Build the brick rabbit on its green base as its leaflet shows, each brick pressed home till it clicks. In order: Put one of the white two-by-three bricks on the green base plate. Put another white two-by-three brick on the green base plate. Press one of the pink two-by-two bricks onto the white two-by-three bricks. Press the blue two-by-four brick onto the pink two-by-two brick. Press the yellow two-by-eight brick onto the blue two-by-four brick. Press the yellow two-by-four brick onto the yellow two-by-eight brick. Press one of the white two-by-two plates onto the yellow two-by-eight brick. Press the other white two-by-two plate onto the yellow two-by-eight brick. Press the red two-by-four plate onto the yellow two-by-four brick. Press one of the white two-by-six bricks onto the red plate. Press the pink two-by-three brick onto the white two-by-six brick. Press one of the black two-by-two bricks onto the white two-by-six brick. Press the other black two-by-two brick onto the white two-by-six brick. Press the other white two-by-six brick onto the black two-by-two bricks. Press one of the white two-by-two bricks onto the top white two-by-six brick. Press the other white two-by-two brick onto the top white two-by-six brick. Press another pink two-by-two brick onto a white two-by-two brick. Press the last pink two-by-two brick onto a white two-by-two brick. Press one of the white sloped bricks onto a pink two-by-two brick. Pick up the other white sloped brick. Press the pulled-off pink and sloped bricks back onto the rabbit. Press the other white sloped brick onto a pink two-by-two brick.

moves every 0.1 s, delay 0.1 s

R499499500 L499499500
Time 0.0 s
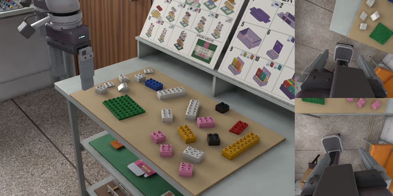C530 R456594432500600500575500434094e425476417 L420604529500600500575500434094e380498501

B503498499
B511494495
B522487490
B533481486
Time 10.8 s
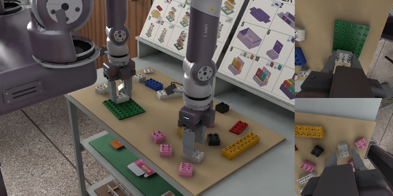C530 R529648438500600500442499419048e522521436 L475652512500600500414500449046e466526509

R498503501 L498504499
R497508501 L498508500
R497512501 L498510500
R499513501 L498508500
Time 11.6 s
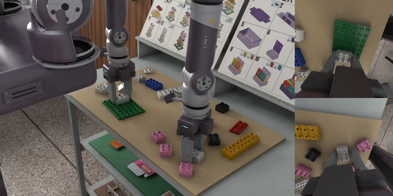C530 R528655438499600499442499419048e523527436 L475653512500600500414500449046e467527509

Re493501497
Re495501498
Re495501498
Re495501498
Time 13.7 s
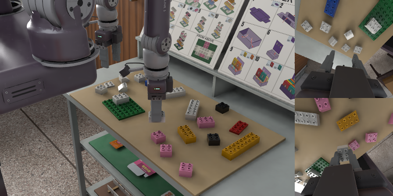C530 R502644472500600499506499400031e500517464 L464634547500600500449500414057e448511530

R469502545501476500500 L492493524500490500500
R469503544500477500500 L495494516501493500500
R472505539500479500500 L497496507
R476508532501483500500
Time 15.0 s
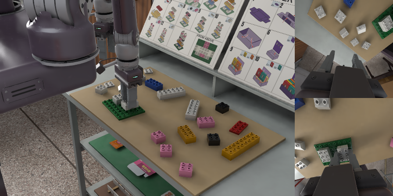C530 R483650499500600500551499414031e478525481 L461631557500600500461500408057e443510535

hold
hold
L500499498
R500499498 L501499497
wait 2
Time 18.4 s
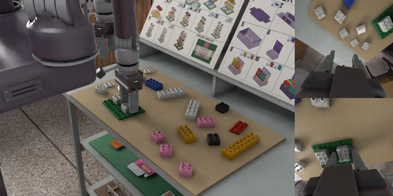C530 R483653498500600500551500414049e478528481 L461631557500600500461500408057e443510535

R505476487494500502500
R510473476489500504500
R515478466489500505500
R519487459491501506500
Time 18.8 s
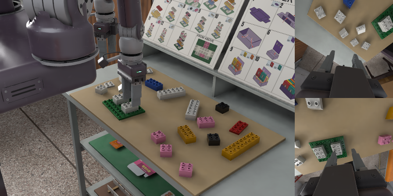C530 R486644492497600491551494414049e480520479 L461631557500600500461500408057e443510535

R521495455494501505500
R522500455498500503500
R522503457503500500500
R522504459508500497500
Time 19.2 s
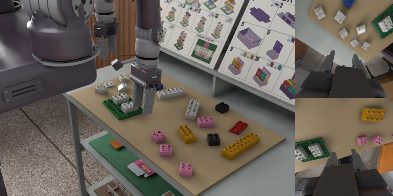C530 R495642474490598485551492414049e492517472 L461631557500600500461500408057e443510535

R521507464510501493500
R518510470511501491500
R511512481507500494500
R506512489
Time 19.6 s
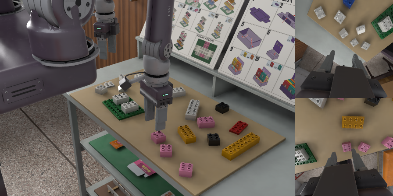C530 R504646460499600500550500413049e503517461 L461631557500600500461500408057e443510535

R502507495
R500502499
hold
hold
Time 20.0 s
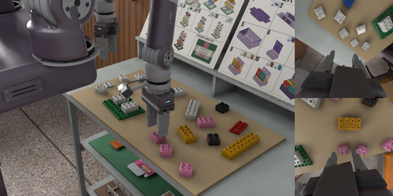C530 R505648459500600500550500413049e506521459 L461631557500600500461500408057e443510535

hold
hold
hold
R500504499
R500509499
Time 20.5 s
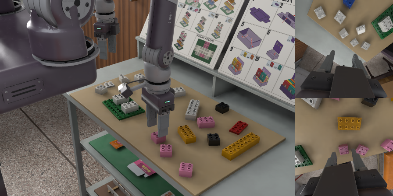C530 R505649459500600500550500413049e506521459 L461631557500600500461500408057e443510535

R499512499
R499514499
R499511499
R500506499
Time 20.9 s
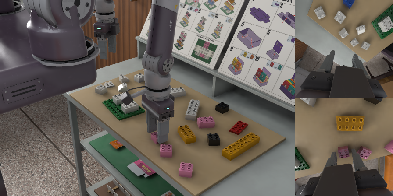C530 R505654459500600500550500413049e507526460 L461631557500600500461500408057e443510535

R500502499
hold
hold
R499499500501500500460
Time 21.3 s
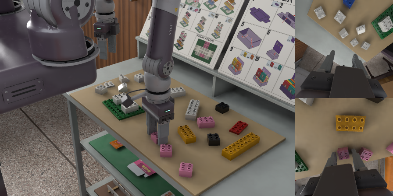C530 R505655459500600500550500413049e507528460 L461631557500600500461500408057e443510535

R499499500501500500460
R500500499500500500466
hold
R499498499
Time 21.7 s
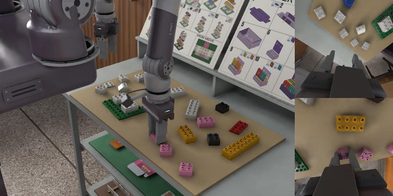C530 R505655459500600500550500414031e507528460 L461631557500600500461500408057e443510535

R494493502
R487488505499500500500
R474488509495500503500
R462489514491500507500e472491529 Le500501499
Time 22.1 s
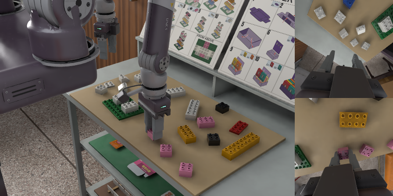C530 R501652460500600499550499413031e504525462 L461631557500600500461500408057e443510535

R456491519488500507500e463494534
R456493523489499504500
R462495528493499500500
R468495536498500498500
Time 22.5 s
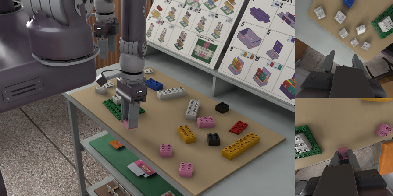C530 R482649469493598483551489415031e488522475 L461631557500600500461500408057e443510535

R474495544503500497500
R480497550508500497500
R486500549512500497500
R490504543514500498500
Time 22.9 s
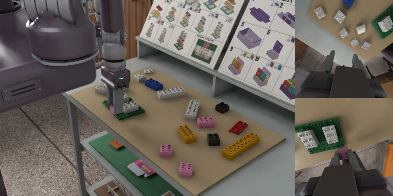C530 R472647488498599489550491414031e472521481 L461631557500600500461500408057e443510535

R493508530510500499500
R496511517
R498508507
hold
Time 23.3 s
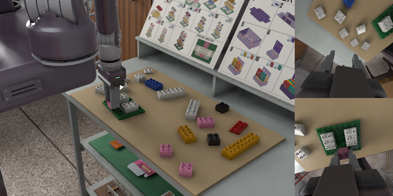C530 R469651500499600500550500414031e467525483 L461631557500600500461500408057e443510535

R500499500
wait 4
R501500499
R502501500
R502503500
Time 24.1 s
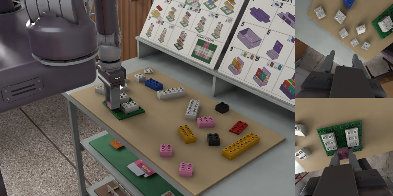C530 R469652500499600500550500414031e467526483 L461631557500600500461500408057e443510535

R500503500
R499501498
R499500497
R500500498
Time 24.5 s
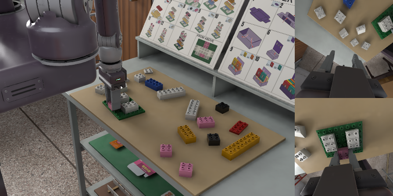C530 R469653500499600500550500414031e468527484 L461631557500600500461500408057e443510535

R501500498
R501500499
R500501500
R500504500
